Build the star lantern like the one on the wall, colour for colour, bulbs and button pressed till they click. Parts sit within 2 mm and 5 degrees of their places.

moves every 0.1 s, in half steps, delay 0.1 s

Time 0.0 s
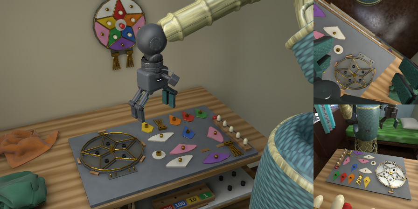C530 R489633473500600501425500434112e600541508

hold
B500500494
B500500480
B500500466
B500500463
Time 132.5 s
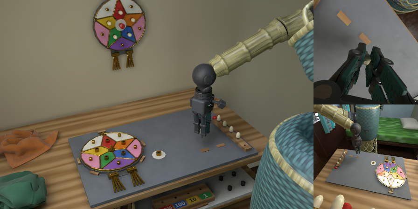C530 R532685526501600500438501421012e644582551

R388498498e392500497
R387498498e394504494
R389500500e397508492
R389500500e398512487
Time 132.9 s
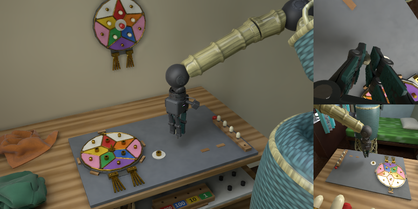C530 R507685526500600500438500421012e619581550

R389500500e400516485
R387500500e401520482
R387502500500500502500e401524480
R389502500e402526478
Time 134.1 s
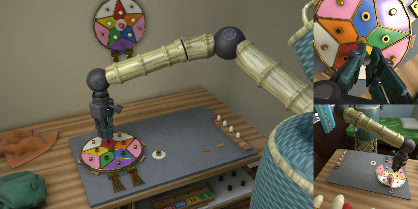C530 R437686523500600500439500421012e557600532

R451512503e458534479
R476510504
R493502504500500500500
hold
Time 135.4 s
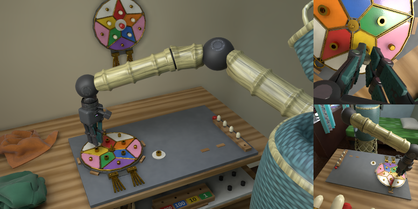C530 R428692523500600500439500421012e546608527

R500510500
hold
hold
hold
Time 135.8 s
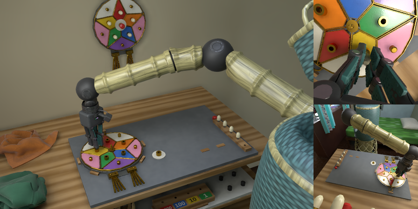C530 R429695523500600500439500421012e546609527

R500506500
R500514500
R498518500
R499518502
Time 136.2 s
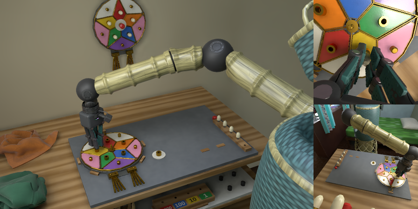C530 R429696523500600500439500421012e546609527

R500514502
R500514500
R500508500
hold
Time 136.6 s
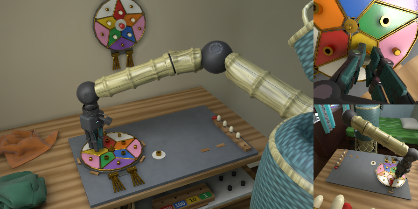C530 R428699523500600500439500421012e545611527

hold
R500512500
R500516500e499514506
R500524500
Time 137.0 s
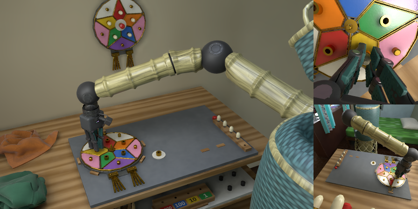C530 R428699523500600500439500421012e545611527

R500532500
R500536500
R500540500
hold
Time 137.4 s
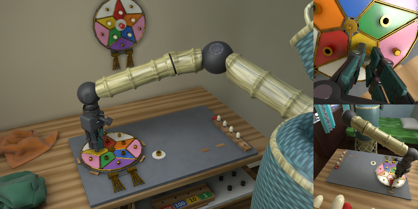C530 R428699523499600500438500421012e545612528

R500536502
R500522502
R500506502
R500504500
hold
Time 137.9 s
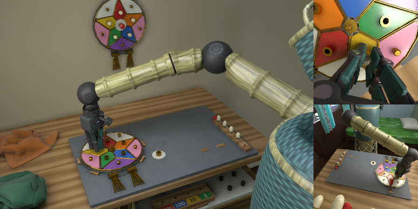C530 R428699523500600500439500421012e546611528

hold
R500500502
R500496502
hold
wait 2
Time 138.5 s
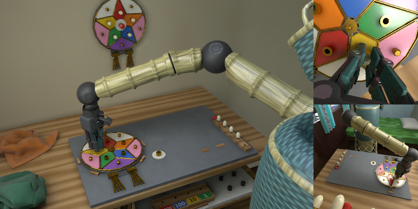C530 R428699523500600500439500421012e546611527

R500496500500500500514
hold
hold
hold
hold
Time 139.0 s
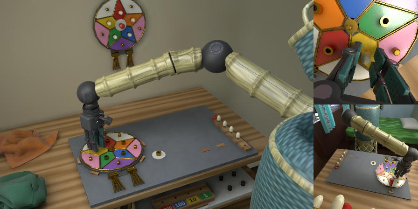C530 R428698523500600500438500421026e546610527

hold
hold
R500482500
R504462499500500500512e509486502
R519448502
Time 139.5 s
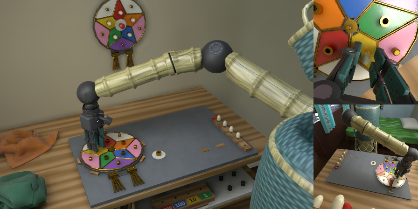C530 R428697523500600500439500421026e546610527

R540450503
R567460507
R593474509e582450544
R608484511e594456550
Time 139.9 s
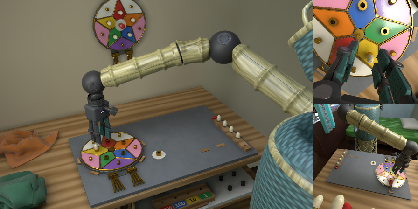C530 R436687524499600501438500421038e554601531

R611488511e597460547
R609492509e596464541
R609494509e595468535
R611496511e596470533
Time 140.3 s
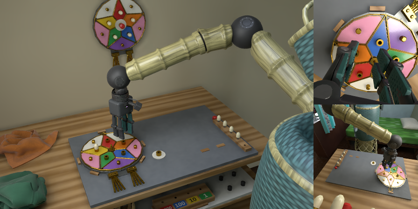C530 R459685526499600501438500421038e575592541

R612496512e598474530
R612498512e599478526
R611500511e600482522
R610500511e599486520
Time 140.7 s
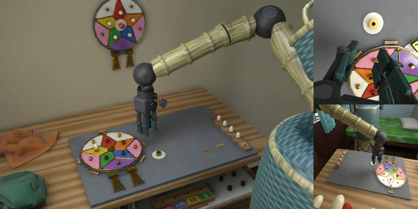C530 R486684529499600500438500421038e602585548

R610500511e601488517
R610500511e604492514
R611500511e605496510
R611502511e607500508
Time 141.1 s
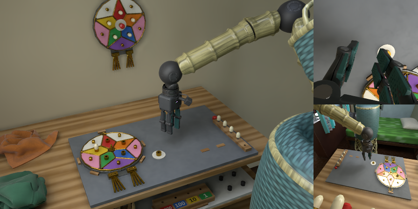C530 R507684532499600500438500421038e619583551

R610502511e608504505
R610502513e612508502
R610502513e613512498
R611504511e616516493
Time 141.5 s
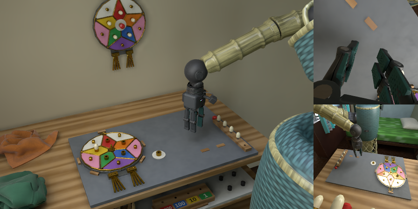C530 R530684534499600500438500421038e642584552

R610504511e617522489
R610504511e618530486
R606506512e618536484
R595508510e607538483
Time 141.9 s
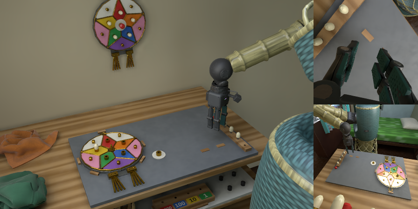C530 R554685537499600500438499421038e668589550

R584510509
R565512507
R547512505
R524508505
